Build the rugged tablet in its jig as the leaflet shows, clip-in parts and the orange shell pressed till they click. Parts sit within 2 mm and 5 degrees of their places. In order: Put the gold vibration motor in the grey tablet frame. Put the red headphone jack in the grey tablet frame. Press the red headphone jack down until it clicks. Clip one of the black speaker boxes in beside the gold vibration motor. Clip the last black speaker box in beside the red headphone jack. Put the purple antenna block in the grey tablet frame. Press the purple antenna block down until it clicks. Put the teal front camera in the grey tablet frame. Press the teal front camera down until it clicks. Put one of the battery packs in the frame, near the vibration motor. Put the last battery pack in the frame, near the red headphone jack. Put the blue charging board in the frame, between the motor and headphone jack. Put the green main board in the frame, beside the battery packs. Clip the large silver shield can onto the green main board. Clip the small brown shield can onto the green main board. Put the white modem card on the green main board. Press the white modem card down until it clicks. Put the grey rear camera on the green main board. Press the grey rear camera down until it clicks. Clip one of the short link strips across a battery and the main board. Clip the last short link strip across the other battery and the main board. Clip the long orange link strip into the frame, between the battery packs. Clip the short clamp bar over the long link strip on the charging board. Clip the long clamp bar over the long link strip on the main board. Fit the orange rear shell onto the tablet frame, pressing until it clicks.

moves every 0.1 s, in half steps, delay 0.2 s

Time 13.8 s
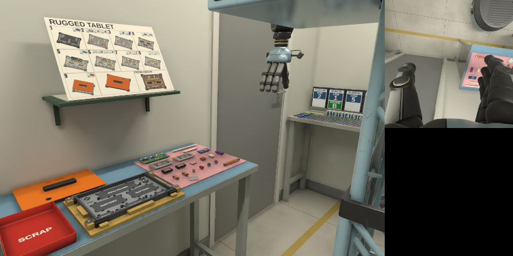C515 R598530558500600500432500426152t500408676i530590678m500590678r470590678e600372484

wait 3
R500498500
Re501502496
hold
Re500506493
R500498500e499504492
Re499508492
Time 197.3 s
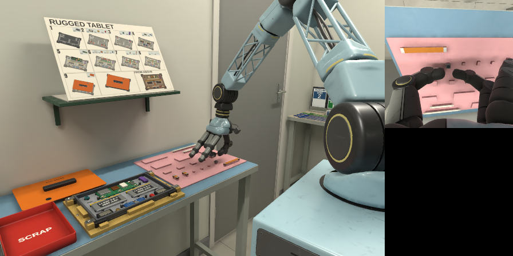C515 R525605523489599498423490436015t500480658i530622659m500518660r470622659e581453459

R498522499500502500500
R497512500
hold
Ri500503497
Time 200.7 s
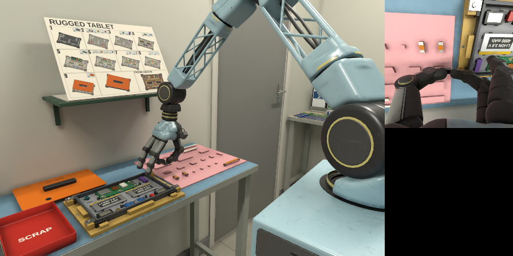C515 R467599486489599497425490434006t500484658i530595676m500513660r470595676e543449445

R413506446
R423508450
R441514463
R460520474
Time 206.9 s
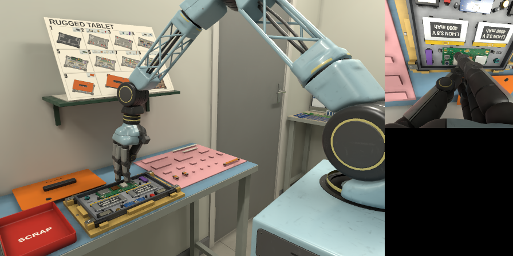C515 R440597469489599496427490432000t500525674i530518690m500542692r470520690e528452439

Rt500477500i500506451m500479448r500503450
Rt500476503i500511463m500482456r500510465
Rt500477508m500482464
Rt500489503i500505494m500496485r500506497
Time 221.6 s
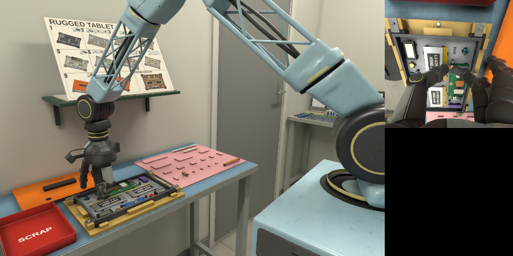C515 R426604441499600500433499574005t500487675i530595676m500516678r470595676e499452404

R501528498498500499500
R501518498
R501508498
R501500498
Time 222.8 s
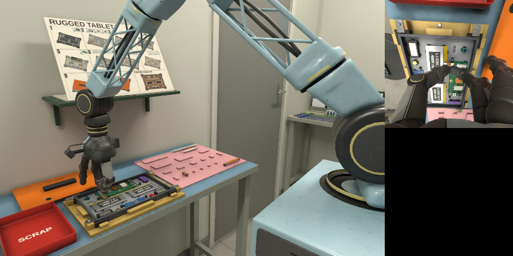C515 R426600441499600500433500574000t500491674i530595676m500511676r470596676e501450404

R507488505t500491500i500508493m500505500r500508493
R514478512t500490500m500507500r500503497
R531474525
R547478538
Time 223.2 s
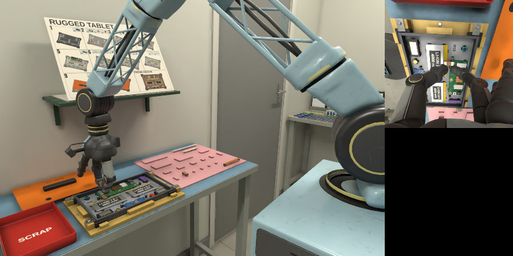C515 R427598442499600500433500574007t500485676i530622659m500515678r470622659e501450404

R563484550
R573488557
R578496563
R580498564
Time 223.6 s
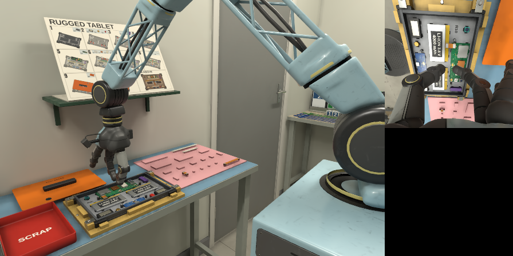C515 R437594450499600500433500574016t500479676i530624657m500519678r470624657e508445407

R582500563
R580500564
R580500564
R580500564
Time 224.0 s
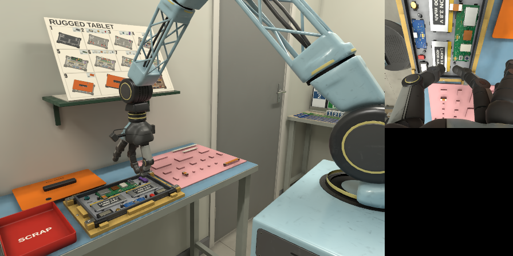C515 R454594463499600500433500574016t500479676i530624657m500519678r470624657e517442413

R581500562
R580502564
R580504564
R578506560
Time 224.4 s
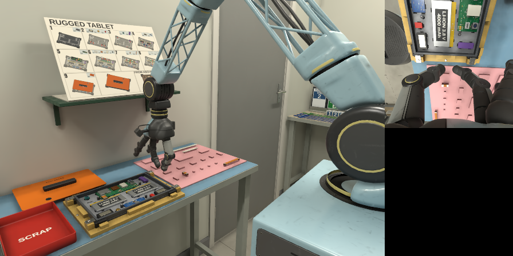C515 R471594477499600500433500574016t500479676i530624657m500519678r470624657e525440420

R568508553
R556512545
R540516533
R527520521
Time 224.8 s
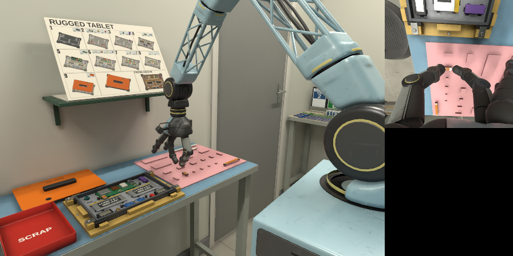C515 R487596490499600500433500574016t500479676i530624657m500519678r470624657e534440429

R511514508
hold
R500498500
hold
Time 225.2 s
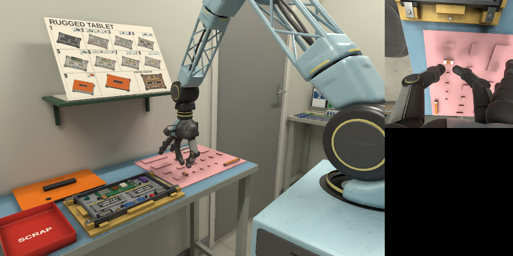C515 R491599493499600500433500574016t500479676i530624657m500519678r470624657e535442431

R500502500
R500510500
R498518499
R497526500
R497530500
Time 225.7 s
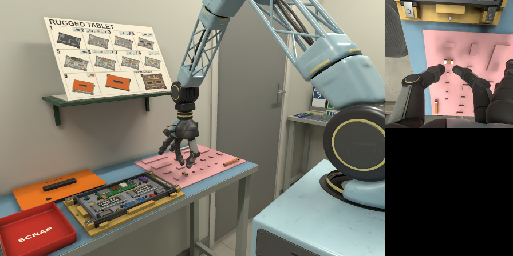C515 R491599493499600500433500574016t500479676i530624657m500519678r470624657e534442432

R500526500
R500518500
R501508498
hold
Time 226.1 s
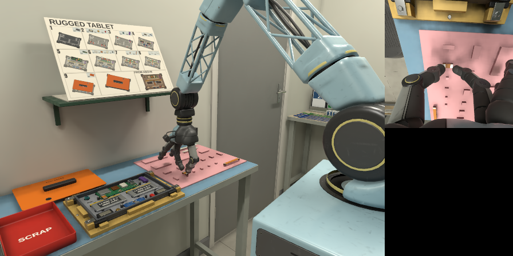C515 R490605493500600500433500574016t500479676i530624657m500519678r470624657e532445434

hold
hold
R500502500
hold
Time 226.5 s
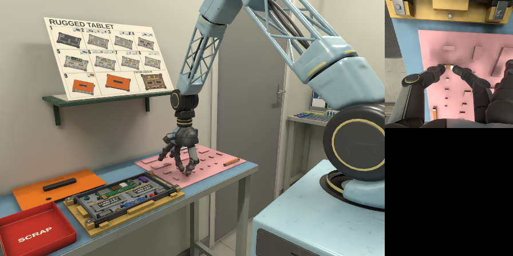C515 R490606493499600500433500574016t500479676i530624657m500519678r470624657e532446435

hold
R500500500
Rt500501500m500499500
Rt500504500m500495500
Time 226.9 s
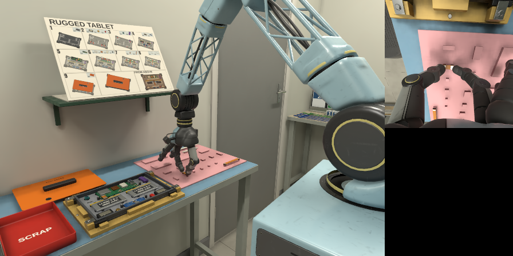C515 R490606493500600500433500574016t500480676i530624657m500519678r470624657e532446435

Rt500505500
Rt500505500m500499500
Rt500505500
Rt500505500
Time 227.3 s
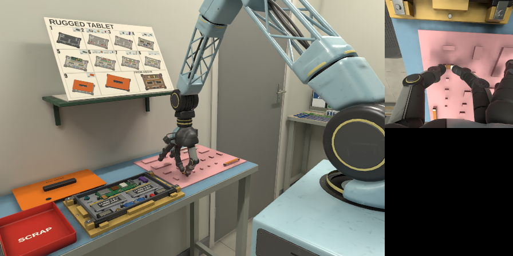C515 R490606493499600500433500574010t500482676i530624657m500516678r470624657e532446435

Rt500505500m500501500
Rt500504500
Rt500500499m500498499
Rt500502499i500497502m500493498r500498502
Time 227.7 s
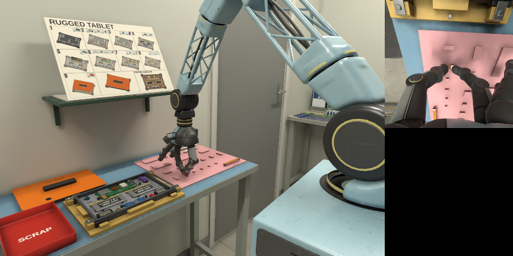C515 R491606493500600500433500574006t500487676i530624657m500517678r470624657e532446435

Rt500505497i500493506m500489496r500495505
Rt500506497i500492506m500487495r500493506
Ri500492506r500492506
Ri500492506r500492506
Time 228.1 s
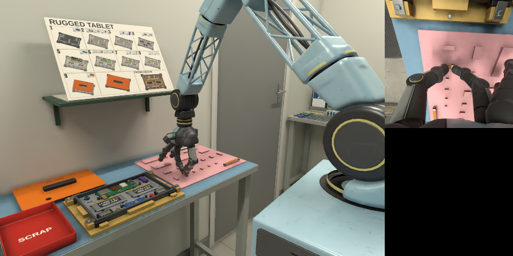C515 R490606493499600500433500574005t500488675i530620660m500516678r470622659e532446435

Ri500492505r500492506
Ri500492505r500492505
R500500500i500492505r500492505
R500498500i500493504r500492505
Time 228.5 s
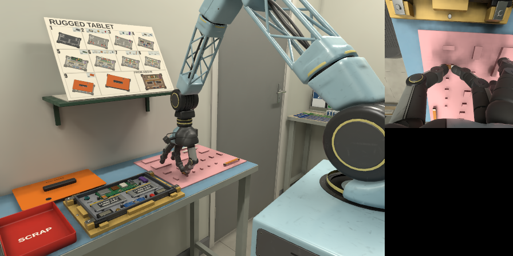C515 R490606493499600500433500574005t500487675i530610667m500516678r470612667e532446435

R500496500i500493504r500492505
R498484499i500493504r500492505
R497470498
R482458487i500494503
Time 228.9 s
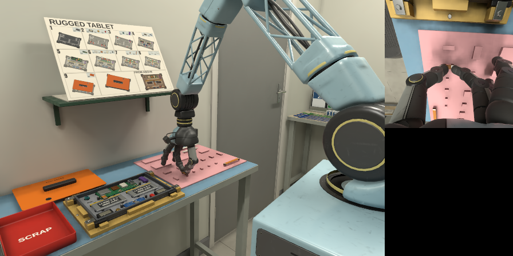C515 R490605493500600500433500574005t500487675i530602672m500516678r470602673e532445434

R464454475
R441462458
R423474446
R415488437
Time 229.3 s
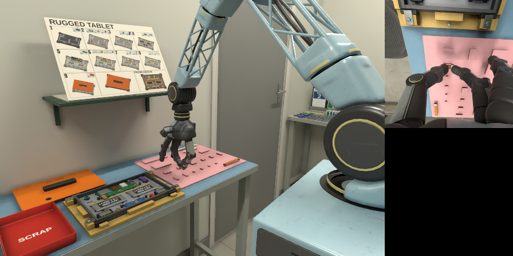C515 R487598490499600500433500574005t500487675i530596675m500516678r470598675e533441430

R412496437
R412502437
R414504439
R423508443
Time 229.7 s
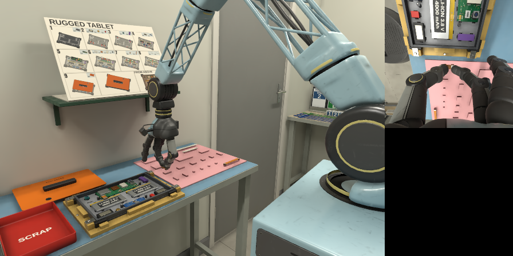C515 R470594478500600500433500574005t500487675i530595676m500516678r470598676e525441421

R433510450
R449516464
R466520476
R484516488
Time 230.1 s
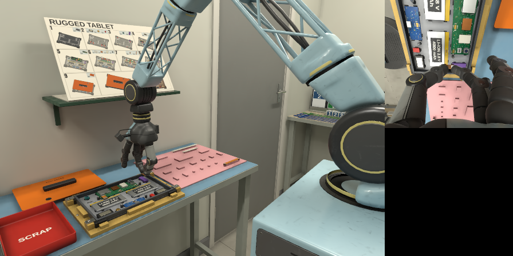C515 R453596466500600500433500574005t500487675i530595676m500516678r470598676e516443416

R495506497500500503500
hold
hold
R501506498
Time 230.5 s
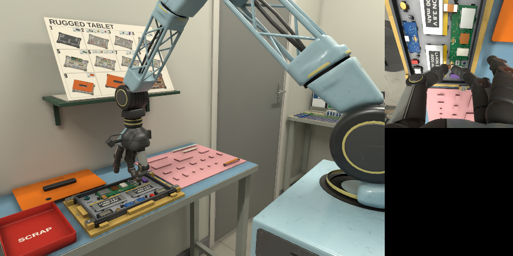C515 R449599463499600500433500574005t500487675i530595676m500516678r470598676e513446415

R501512498
R501516498500498500500
R501516498
R500514500
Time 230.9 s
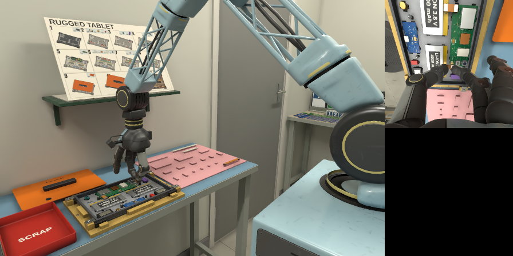C515 R449600462499600500433499574005t500487675i530595676m500516678r470598676e513446415

R500512500
R500512500
R500516500
R500522500
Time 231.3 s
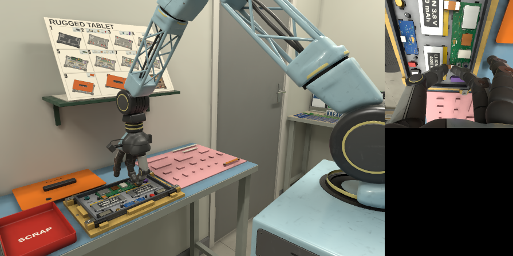C515 R449603462499600500432499573005t500487675i530595676m500515678r470598676e511448417

R501528498
R501528498
R501526498500500497500
R501516498
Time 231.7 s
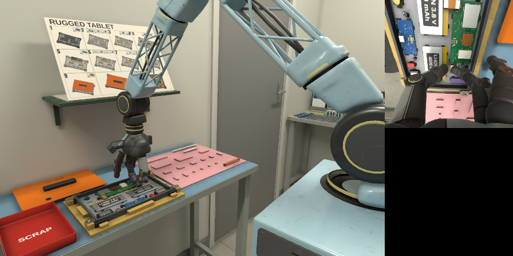C515 R449604463499600500432499573005t500486675i530595676m500515677r470598676e511448417

R501506498
R501498498
R501490498
R500480500
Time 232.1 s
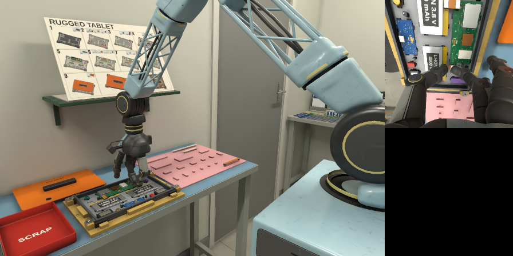C515 R449604462500600500432500573005t500487675i530595676m500515677r470598676e511448416

R500472500
R500478500r500500499
Rm500495498
Rt500499502i500529481m500503503r500527481
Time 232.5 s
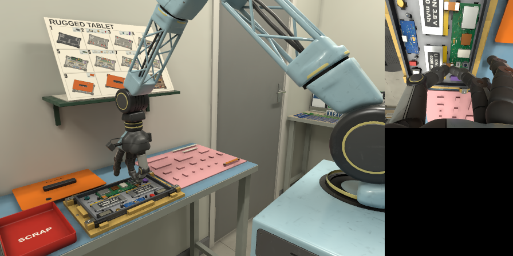C515 R449600462500600500432500573000t500490674i530595676m500509675r470598676e512446415

Rt500501502m500501503
R502498501t500493501i500519488m500505502r500516489
R508488506500496500500t500490500i500507495m500507500r500508494
R519476511500492500500t500487500i500504497m500510500
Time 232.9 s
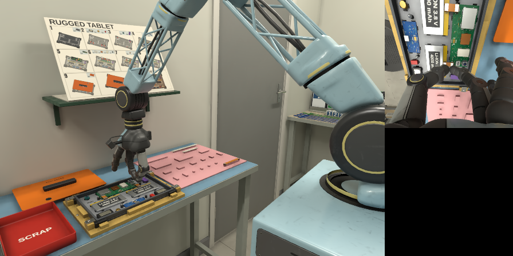C515 R449600462500600500432500573000t500489675i530616664m500512678r470617663e512446415

R537474524500488500500t500487500m500512500
R553478535500482500500t500487500m500512500
R571486548500472500500t500487500m500512500
R584490555500466500500t500487500m500512500
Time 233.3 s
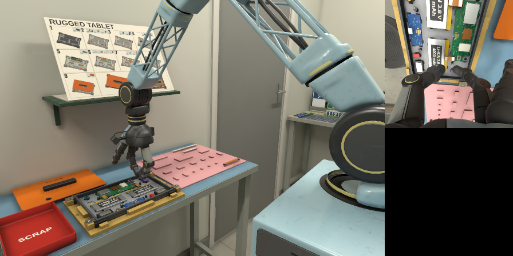C515 R453596465500600500428499570020t500478676i530624657m500521678r470625657e516443416

R590496556500462500500t500487500m500512500
R590500559498458499500t500488500m500512500
R590500559498454499500t500488500m500512500
R590500559500452500500t500488500m500512500
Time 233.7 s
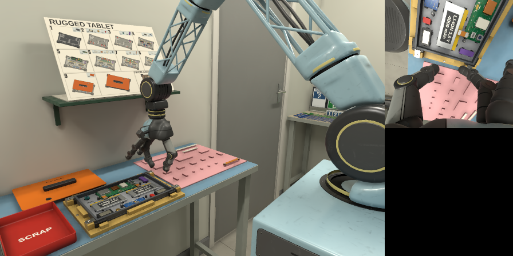C515 R469594476499600501414499551049t500463676i530625657m500535678r470624657e528440423

R590500559500450500500t500489500m500510500
R589500558500448500500t500492500
R590500559500448500500
R592500558500450500500
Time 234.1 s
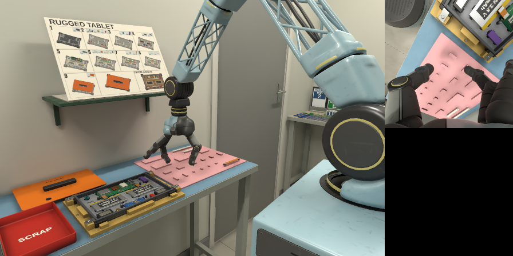C515 R488594488499600500402499518076t500450676i530625657m500549678r470624657e541439432

R590500559500450500500m500501500
R589500558500452500500
R589500558501454498500
R589500558501456498500
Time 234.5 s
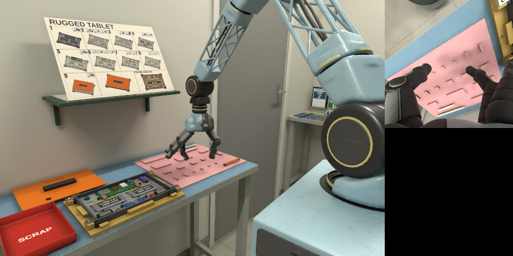C515 R509594502499600500403499475083t500446676i530625657m500552678r470624657e560440441

R589504558500460500500
R587506557500464500500
R579508551500470500500
R565512544500476500500
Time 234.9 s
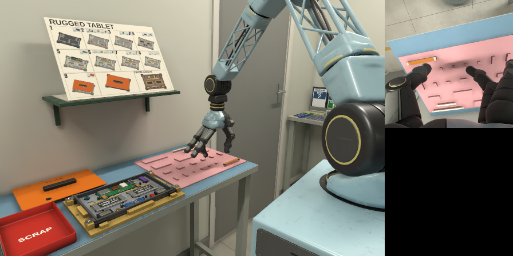C515 R526594513499600500414500449083t500446676i530625657m500552678r470624657e570441446

R547518531501484498500
R531520519501490498500
R513512509
hold
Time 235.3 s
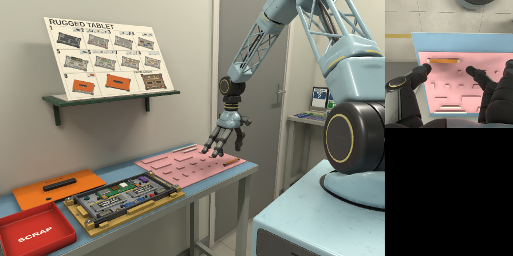C515 R540597522500600500425499434083t500446676i530625657m500552678r470624657e580445451

R500500500
hold
hold
hold
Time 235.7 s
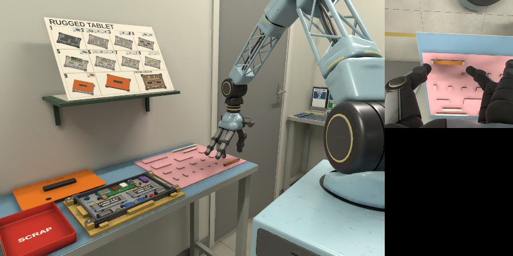C515 R542598523500600500426500433083t500446676i530625657m500552678r470624657e581446453

R500510500
R500522500
R500530503500498503500
R499530502
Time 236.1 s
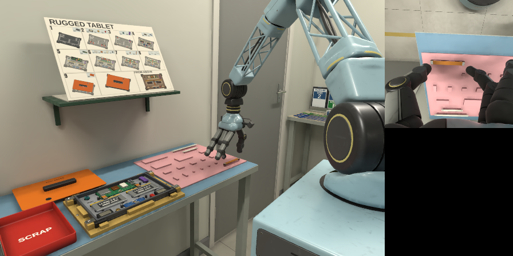C515 R542601523500600500426500433083t500446676i530625657m500552678r470624657e580448454

R500526500
R500520500
R500510500
hold
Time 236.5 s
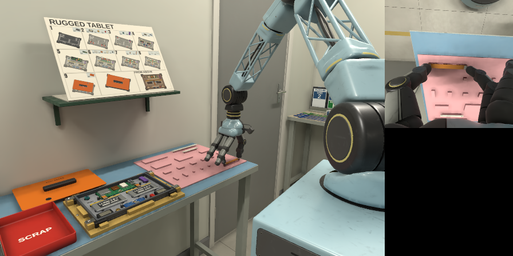C515 R542606524499600500426499432083t500446676i530625657m500552678r470624657e581450457

hold
R500504500t500499500
Rt500502500m500498500
R500502500t500505500m500495500
R500500500t500509500m500491500
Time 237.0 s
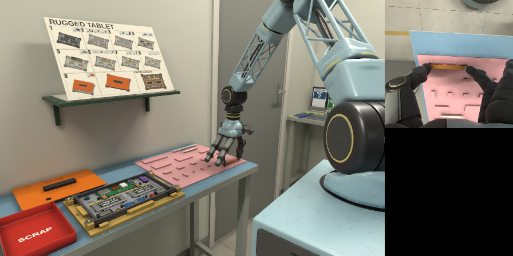C515 R542606524499600501426500432083t500446676i530625657m500552678r470624657e580450457

Rt500511500m500489500
Rt500503500i500499501m500495500
R501502498t500506499i500494505m500491499r500497503
R501500498t500508499i500493506m500487498r500492507
Ri500493506r500490508
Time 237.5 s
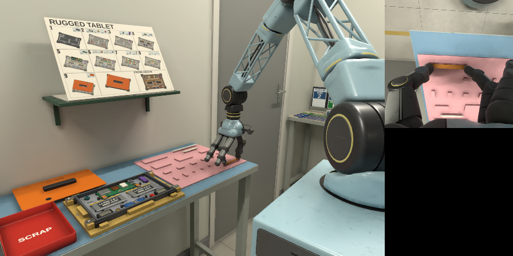C515 R542606524499600500426499432072t500452676i530625657m500548678r470624657e581450457

R500496500i500492506r500491507
R498482499i500492506r500492506
R495468497i500492506r500492505
R483456486500504500500i500492505r500493505
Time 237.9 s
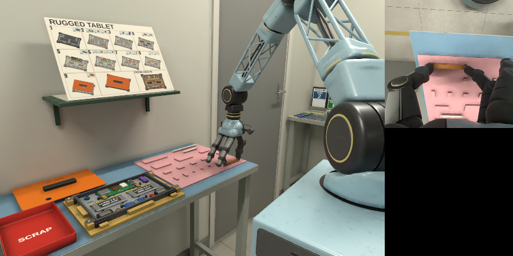C515 R542605524499600500426499432072t500452676i530617664m500547678r470615665e581450456

R465454473500510500500i500492505r500495503
R444462455500518500500r500495503
R428474442500524500500i500494503r500499501
R419486438498530499500r500498501
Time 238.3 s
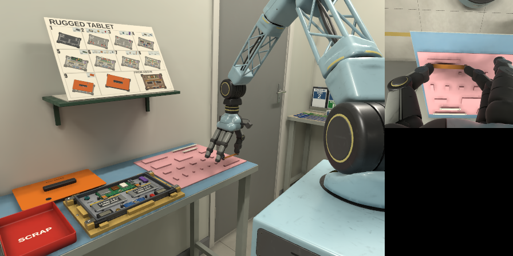C515 R538597521499600501424499435072t500452676i530606671m500547678r470607671e579445451

R419496435498534499500i500496502
R419500435498536499500i500495502r500500499
R419500435500538500500r500499500
R418498437499540502500i500496502r500497501
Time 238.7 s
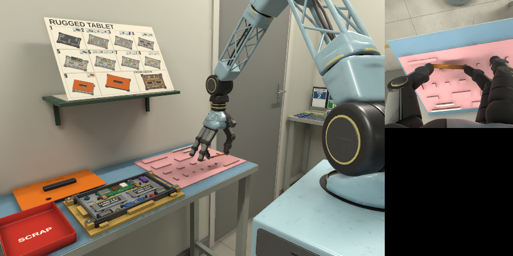C515 R522594508499600501412500452072t500452676i530600674m500547678r470603673e568440444

R419500435499542502500i500497501r500494503
R419500435499542502500
R417498434500544500500r500495502
R417498434498546499500
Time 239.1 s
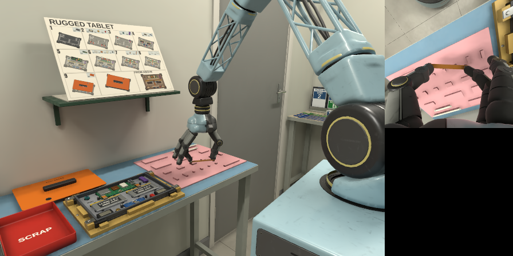C515 R505594495499600501402499480072t500452676i530596676m500547678r470601674e555437437

R417500434498546499500r500497501
R419500435499544502500
R419500435499544502500
R419500435500542500500
